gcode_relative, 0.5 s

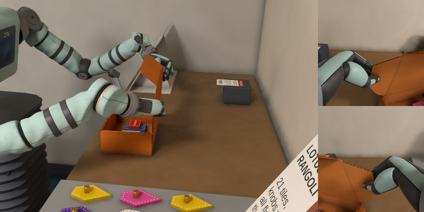R 647 -146 166, 2 82 -57, 100 -2 0, 0, tips 13 31 104, 17 41 105, 4 42 105. L 632 171 166, 10 -81 -57, -99 -13 1, 0, tips 14 -30 104, 22 -40 105, 3 -42 104. Base. Camera 772 -1045 556, -12 92 -38, 99 13 2

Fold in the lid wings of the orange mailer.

T1 G91 G1 X-6.7 Y0.5 Z-0.2 A0.0 B0.1 C-5.2 S0.5
T1 M100 (thumb) -0.9 0.9 0.7
T2 G91 G1 X-7.1 Y-1.2 Z-0.3 A0.0 B-0.1 C5.3 S0.0
T2 M100 (thumb) -0.8 -1.0 0.4
